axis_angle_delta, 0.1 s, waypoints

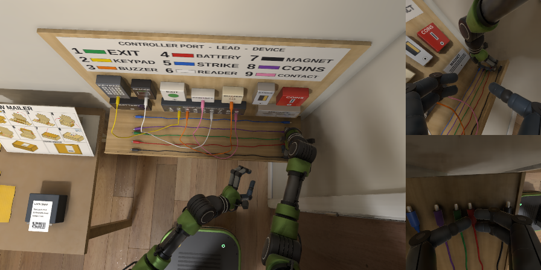R 650 -350 3, -1 0 -100, -100 -5 1, 4, tips 0 -12 128, 12 10 131, -12 9 130. L 498 -186 173, 75 -63 -21, -56 -44 -70, 48, tips 0 33 129, 12 -32 131, -12 -32 131. Base. Camera 394 -37 1268, 22 3 -98, 5 -100 -2

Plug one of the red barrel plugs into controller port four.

right position: 0.1 0.0 0.7; rotation: -0.16 -0.83 0.54 0.1; gripper: 0.9; thumb: 0.0 -0.3 0.0; index: 0.0 0.4 0.0; middle: 0.0 0.4 0.0
left position: 0.1 -0.1 -0.1; rotation: 0.53 0.84 0.14 0.1; gripper: 4.7; thumb: 0.0 0.0 0.0; index: 0.0 0.0 0.0; middle: 0.0 0.0 0.0
base: 0.1 0.0 0.0
